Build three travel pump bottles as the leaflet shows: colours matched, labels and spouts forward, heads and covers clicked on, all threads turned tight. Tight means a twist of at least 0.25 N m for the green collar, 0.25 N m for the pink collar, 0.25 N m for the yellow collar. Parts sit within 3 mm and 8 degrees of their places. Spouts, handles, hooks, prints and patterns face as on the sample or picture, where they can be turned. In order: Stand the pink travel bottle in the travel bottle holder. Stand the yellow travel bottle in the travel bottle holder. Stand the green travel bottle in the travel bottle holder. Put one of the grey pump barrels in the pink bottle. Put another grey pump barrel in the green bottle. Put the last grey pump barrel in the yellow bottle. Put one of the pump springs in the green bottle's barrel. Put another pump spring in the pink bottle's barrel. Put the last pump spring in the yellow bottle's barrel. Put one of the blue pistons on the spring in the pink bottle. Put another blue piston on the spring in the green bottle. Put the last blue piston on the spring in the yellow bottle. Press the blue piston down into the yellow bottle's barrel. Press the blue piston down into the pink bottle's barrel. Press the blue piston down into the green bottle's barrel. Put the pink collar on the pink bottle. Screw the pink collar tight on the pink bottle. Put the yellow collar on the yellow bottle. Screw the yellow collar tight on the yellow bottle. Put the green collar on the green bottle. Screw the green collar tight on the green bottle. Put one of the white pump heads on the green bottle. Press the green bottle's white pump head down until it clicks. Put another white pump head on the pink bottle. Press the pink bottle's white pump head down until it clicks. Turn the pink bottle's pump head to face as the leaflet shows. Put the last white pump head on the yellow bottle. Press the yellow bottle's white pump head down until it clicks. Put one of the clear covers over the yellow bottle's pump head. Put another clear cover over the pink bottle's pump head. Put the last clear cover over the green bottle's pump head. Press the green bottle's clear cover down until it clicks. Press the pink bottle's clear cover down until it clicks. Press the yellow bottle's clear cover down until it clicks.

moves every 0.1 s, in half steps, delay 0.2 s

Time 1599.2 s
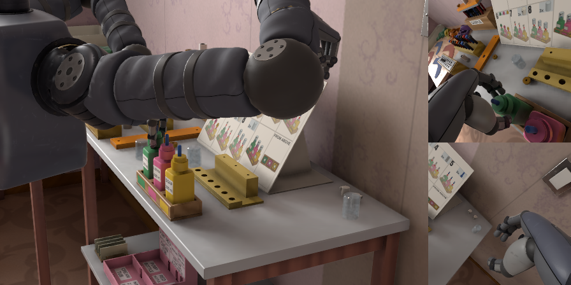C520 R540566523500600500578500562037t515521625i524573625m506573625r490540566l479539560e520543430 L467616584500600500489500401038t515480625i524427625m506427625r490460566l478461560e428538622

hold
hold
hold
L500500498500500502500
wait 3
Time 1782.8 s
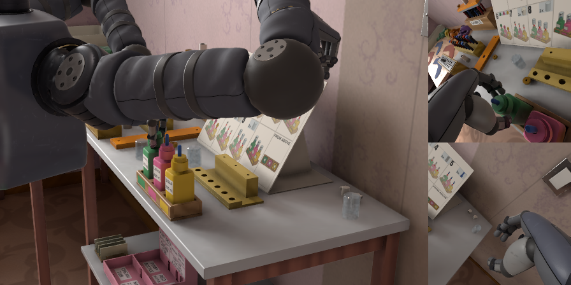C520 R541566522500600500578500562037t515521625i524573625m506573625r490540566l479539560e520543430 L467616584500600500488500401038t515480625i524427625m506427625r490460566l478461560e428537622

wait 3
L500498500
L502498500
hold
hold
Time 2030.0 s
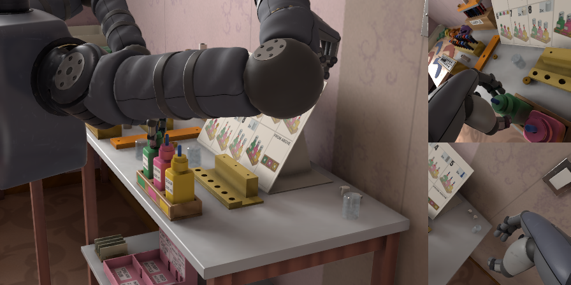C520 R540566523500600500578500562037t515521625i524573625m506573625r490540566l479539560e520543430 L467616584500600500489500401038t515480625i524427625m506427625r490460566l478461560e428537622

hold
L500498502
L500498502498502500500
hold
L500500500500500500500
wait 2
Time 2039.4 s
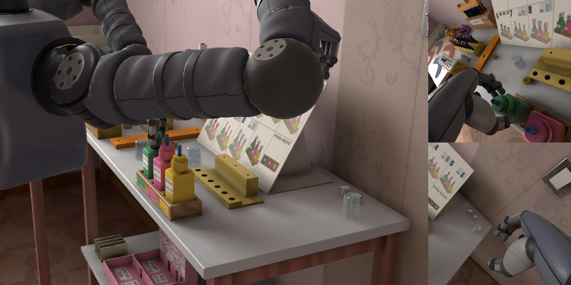C520 R540566523500600500578500562037t515521625i524573625m506573625r490540566l479539560e520543430 L467616584500600500489500401038t515480625i524427625m506427625r490460566l478461560e428537622

hold
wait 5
L502500500
hold
hold
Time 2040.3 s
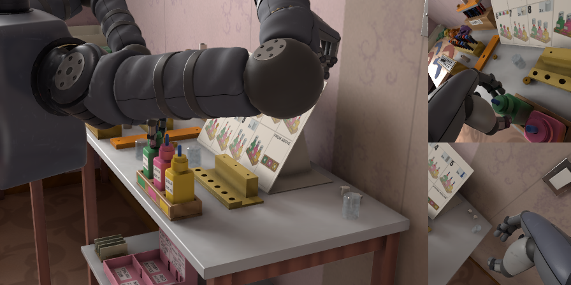C520 R540566523500600500578500562037t515521625i524573625m506573625r490540566l479539560e520543430 L467616584500600500488500401038t515480625i524427625m506427625r490460566l478461560e427537622

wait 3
L498500499
L498500499500498498500
hold
hold
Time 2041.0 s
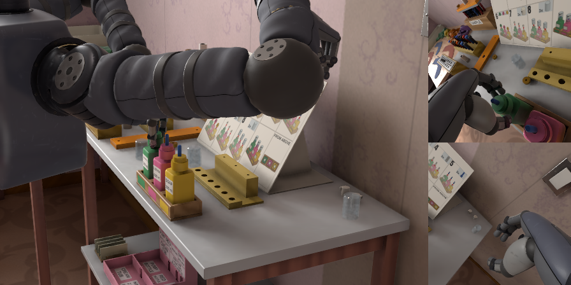C520 R540566523500600500578500562037t515521625i524573625m506573625r490540566l479539560e520543430 L467616584500600500488500401038t515480625i524427625m506427625r490460566l478461560e428537622

hold
hold
L500498502
L500498502500502502500
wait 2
L500500500
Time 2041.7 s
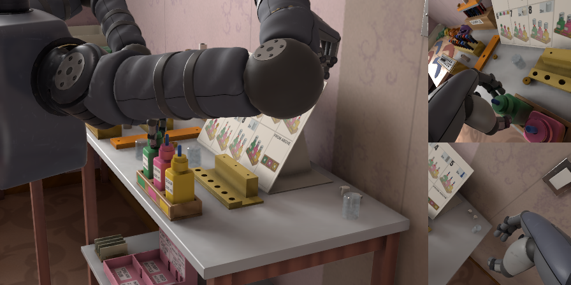C520 R540566523500600500578500562037t515521625i524573625m506573625r490540566l479539560e520543430 L467616584500600500488500401038t515480625i524427625m506427625r490460566l478461560e427537622

hold
hold
L500502500
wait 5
L500498498
L500498498500498498500
hold
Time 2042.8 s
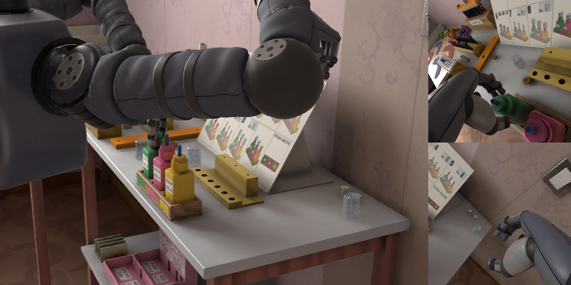C520 R540566523500600500578500562037t515521625i524573625m506573625r490540566l479539560e520543430 L467616584500600500488500401038t515480625i524427625m506427625r490460566l478461560e428538622

hold
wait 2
L499500502500500502500
hold
hold
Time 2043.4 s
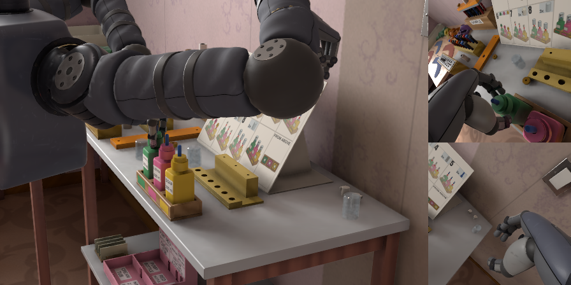C520 R540566523500600500578500562037t515521625i524573625m506573625r490540566l479539560e520543430 L467616584501600500489500401038t515480625i524427625m506427625r490460566l478461560e428538622

hold
hold
hold
L500500500502502500500
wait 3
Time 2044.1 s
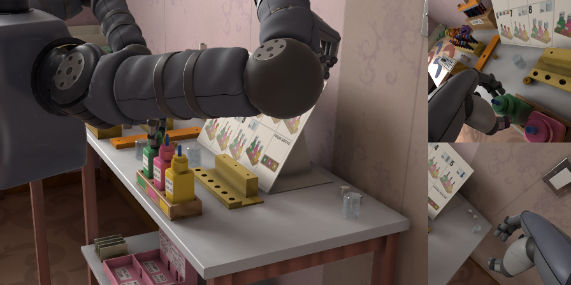C520 R540566523500600500578500562037t515521625i524573625m506573625r490540566l479539560e520543430 L467616584500600500489500401038t515480625i524427625m506427625r490460566l478461560e428537622

hold
L500500498498500500500
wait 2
L500502500
hold
L500500500
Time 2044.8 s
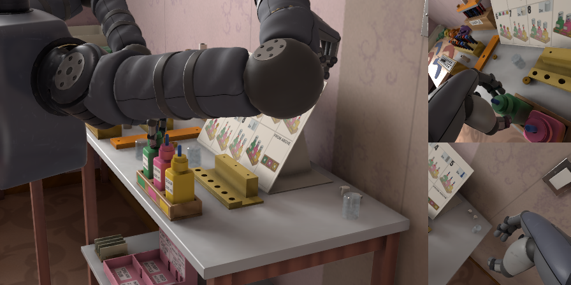C520 R540566523500600500578500562037t515521625i524573625m506573625r490540566l479539560e520543430 L467616584500600500488500401038t515480625i524427625m506427625r490460566l478461560e428537622

hold
hold
hold
L500498500500500498500
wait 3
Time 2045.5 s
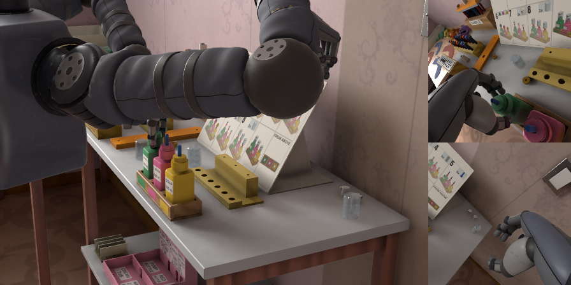C520 R540566523500600500578500562037t515521625i524573625m506573625r490540566l479539560e520543430 L467616584500600500488500401038t515480625i524427625m506427625r490460566l478461560e428538622

hold
L500500500500498500500
hold
L499500502
L499500502500500502500
hold
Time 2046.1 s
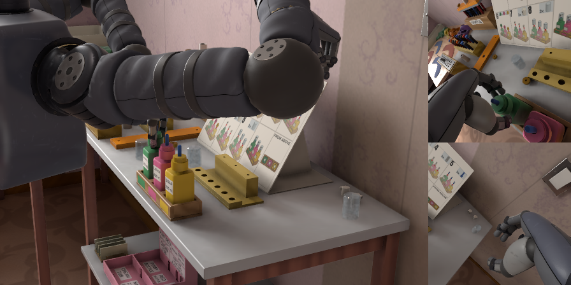C520 R540566523500600500578500562037t515521625i524573625m506573625r490540566l479539560e520543430 L467616584501600500489500401038t515480625i524427625m506427625r490460566l478461560e428538622

hold
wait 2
L500500498
hold
hold
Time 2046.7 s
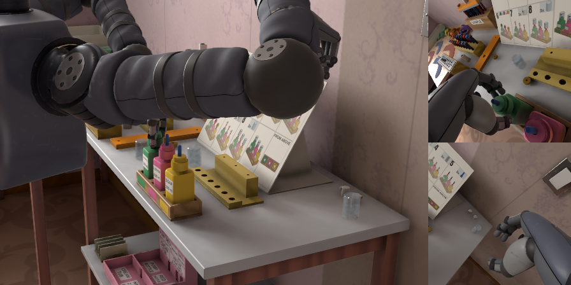C520 R540566523500600500578500562037t515521625i524573625m506573625r490540566l479539560e520543430 L467616584500600500489500401038t515480625i524427625m506427625r490460566l478461560e428538622

hold
hold
L500502500500502498500
hold
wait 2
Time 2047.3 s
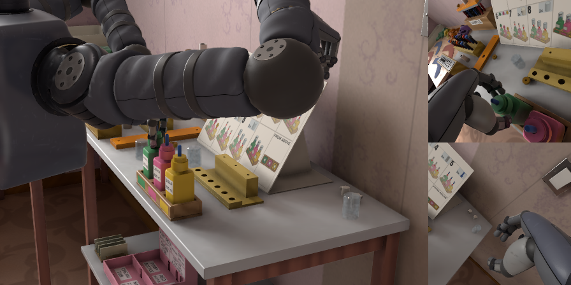C520 R540566523500600500578500562037t515521625i524573625m506573625r490540566l479539560e520543430 L467616584500600500488500401038t515480625i524427625m506427625r490460566l478461560e428538622

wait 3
L499498502
hold
L500498500500500502500
hold
L500500500500500500500
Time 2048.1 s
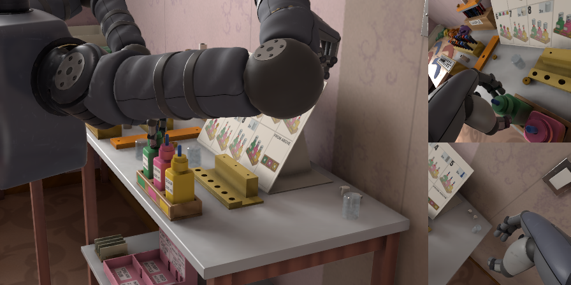C520 R540566523500600500578500562037t515521625i524573625m506573625r490540566l479539560e520543430 L467616584501600500488500401038t515480625i524427625m506427625r490460566l478461560e427538622

hold
hold
hold
hold
hold
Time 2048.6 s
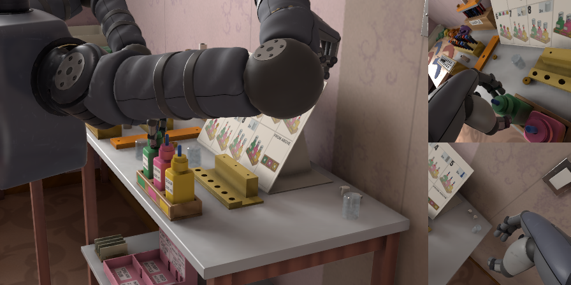C520 R540566523500600500578500562037t515521625i524573625m506573625r490540566l479539560e520543430 L467616584500600500488500401038t515480625i524427625m506427625r490460566l478461560e427538622

L500500498
hold
L500500500
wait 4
L500500500500498500500
hold
hold
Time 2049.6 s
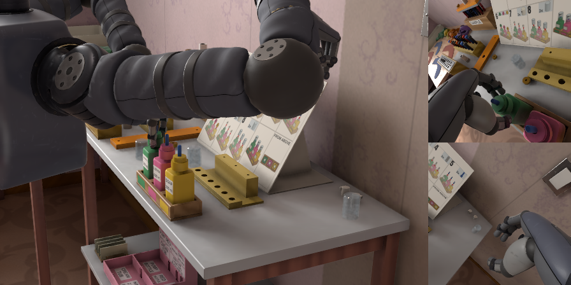C520 R540566523500600500578500562037t515521625i524573625m506573625r490540566l479539560e520543430 L467616584500600500488500401038t515480625i524427625m506427625r490460566l478461560e428538622

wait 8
L498500500502502500500
hold
hold
L500498500
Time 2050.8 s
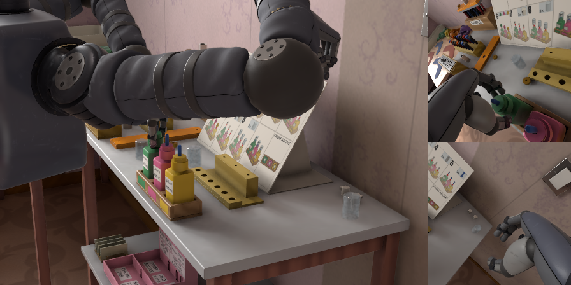C520 R540566523500600500578500562037t515521625i524573625m506573625r490540566l479539560e520543430 L467616584500600501488501401038t515480625i524427625m506427625r490460566l478461560e428538622

hold
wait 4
L500502500498500500500
hold
hold
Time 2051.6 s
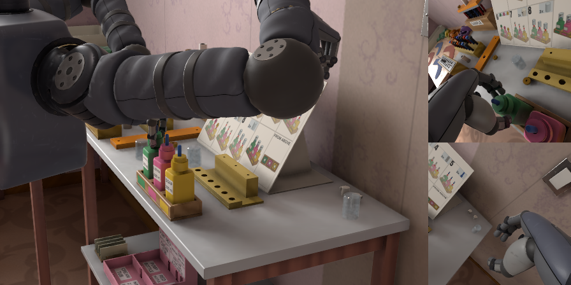C520 R540566523500600500578500562037t515521625i524573625m506573625r490540566l479539560e520543430 L467616584500600501488501401038t515480625i524427625m506427625r490460566l478461560e428538622

hold
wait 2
L500498500500498500500
hold
hold
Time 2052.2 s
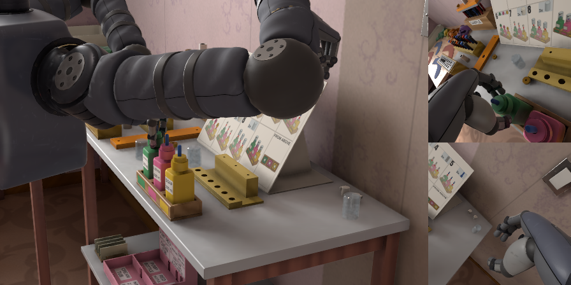C520 R540566523500600500578500562037t515521625i524573625m506573625r490540566l479539560e520543430 L467616584500600500488500401038t515480625i524427625m506427625r490460566l478461560e428538622

hold
L500500500
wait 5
L500500500500502500500
hold
L498500500
hold
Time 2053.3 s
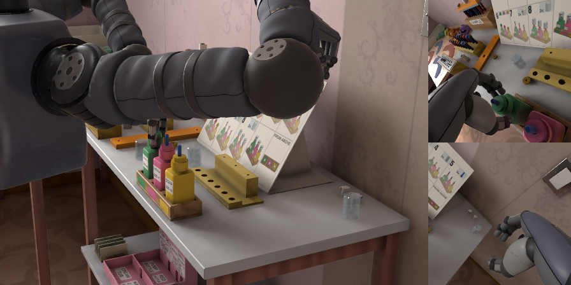C520 R540566523500600500578500562037t515521625i524573625m506573625r490540566l479539560e520543430 L467616584500600500489500401038t515480625i524427625m506427625r490460566l478461560e428538622

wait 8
L500500500502500500500
hold
hold
L500500500500498498500
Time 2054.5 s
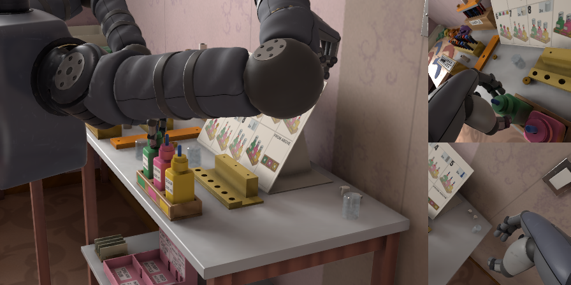C520 R540566523500600500578500562037t515521625i524573625m506573625r490540566l479539560e520543430 L467616584500600500488500401038t515480625i524427625m506427625r490460566l478461560e428538622

hold
L500500500500500500500
hold
hold
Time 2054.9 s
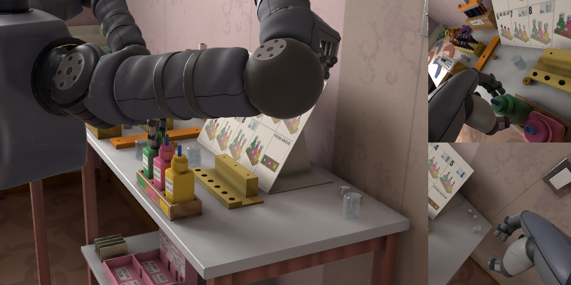C520 R540566523500600500578500562037t515521625i524573625m506573625r490540566l479539560e520543430 L467616584501600501489501401038t515480625i524427625m506427625r490460566l478461560e428538622

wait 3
L498500499499502502500
hold
L500500500
hold
hold
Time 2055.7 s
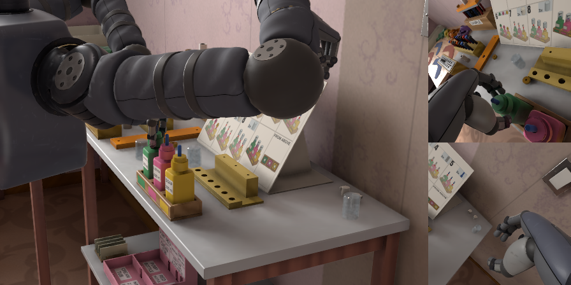C520 R540566523500600500578500562037t515521625i524573625m506573625r490540566l479539560e520543430 L467616584499600500488500401038t515480625i524427625m506427625r490460566l478461560e428538622

hold
hold
L500500500500498500500
L500500500500498498500
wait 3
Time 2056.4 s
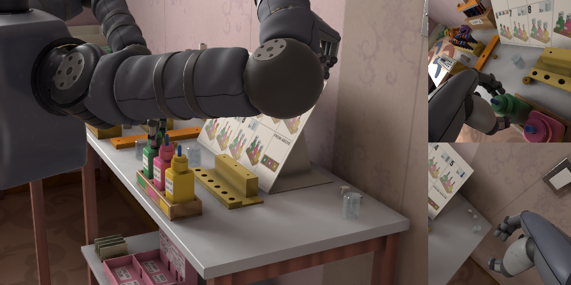C520 R540566523500600500578500562037t515521625i524573625m506573625r490540566l479539560e520543430 L467616584500600500489500401038t515480625i524427625m506427625r490460566l478461560e428538622

hold
L499498502
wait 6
L500500498500500502500
hold
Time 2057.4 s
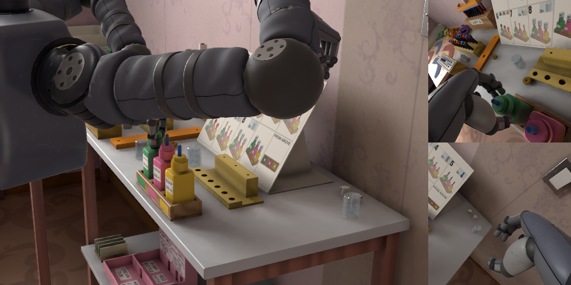C520 R540566523500600500578500562037t515521625i524573625m506573625r490540566l479539560e520543430 L467616584500600500489500401038t515480625i524427625m506427625r490460566l478461560e427538622

hold
hold
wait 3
L500502500500500498500
hold
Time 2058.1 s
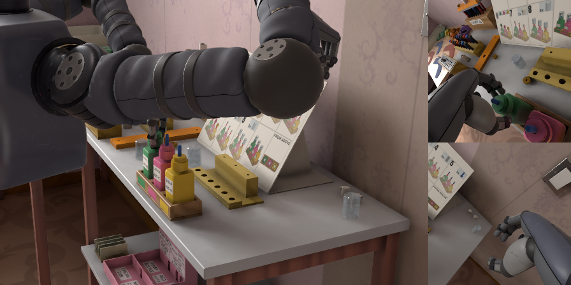C520 R540566523500600500578500562037t515521625i524573625m506573625r490540566l479539560e520543430 L467616584499600500489500401038t515480625i524427625m506427625r490460566l478461560e428538622

hold
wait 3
L500498502
hold
L500498502500502500500
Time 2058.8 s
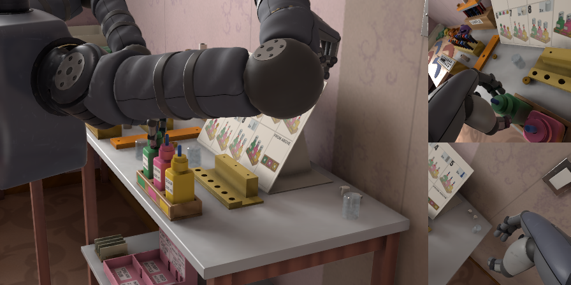C520 R540566523500600500578500562037t515521625i524573625m506573625r490540566l479539560e520543430 L467616584500600500489500401038t515480625i524427625m506427625r490460566l478461560e428538622

hold
hold
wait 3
L498500499500498502500
L497502497
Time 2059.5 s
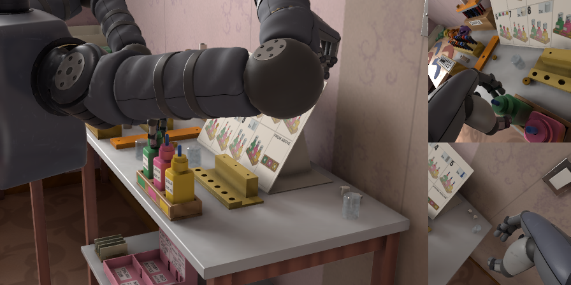C520 R540566523500600500578500562037t515521625i524573625m506573625r490540566l479539560e520543430 L467616584500600500488500401038t515480625i524427625m506427625r490460566l478461560e427538623

hold
L500500500
hold
hold
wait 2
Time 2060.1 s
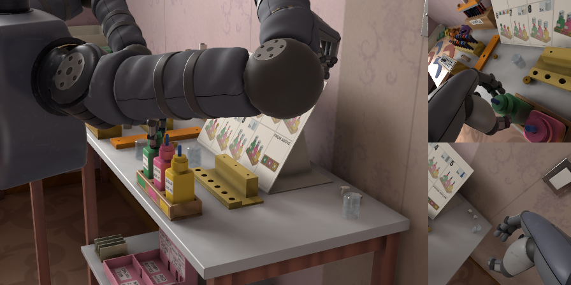C520 R540566523500600500578500562037t515521625i524573625m506573625r490540566l479539560e520543430 L467616584499600500489500401038t515480625i524427625m506427625r490460566l478461560e428538622

hold
L500500502501500498500
hold
L500498500
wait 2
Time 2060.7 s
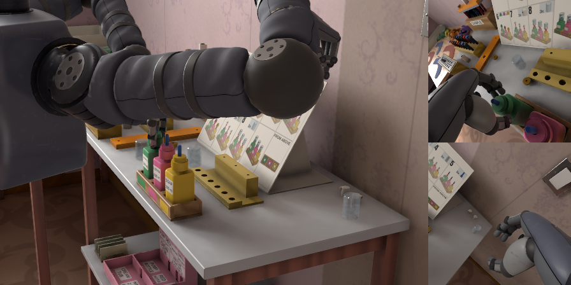C520 R540566523500600500578500562037t515521625i524573625m506573625r490540566l479539560e520543430 L467616584500600501489501401038t515480625i524427625m506427625r490460566l478461560e428538622

hold
hold
L500502500498500500500
hold
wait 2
